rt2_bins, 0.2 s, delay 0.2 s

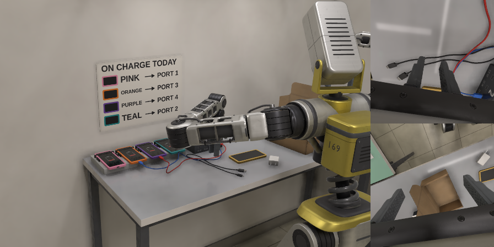R 290 -281 1139, 0 0 -100, 0 100 0, 110. L 402 228 899, 1 1 -100, 100 3 1, 28. Base. Camera -833 935 1518, 85 -40 -33, -42 -91 2

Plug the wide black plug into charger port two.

0 128 128 128 128 128 128 0 113 105 127 127 130 79 180 128 128 128
